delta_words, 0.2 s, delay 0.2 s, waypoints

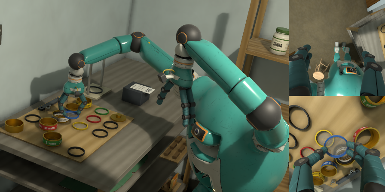R -185 891 1834, -1 100 1, -93 0 -36, 47, tips 0 -33 145, 12 32 146, -12 32 147. L 179 570 1276, 0 100 0, -54 0 84, 126, tips 0 75 145, 12 -74 147, -12 -74 147. Base. Camera 1774, 6 39 92, 99 -15 0

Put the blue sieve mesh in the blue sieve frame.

R left 5 down 2 away 98 tipaway 0 close 15t500505499i500496499m500496499 L right 0 tipaway 0 B500500500
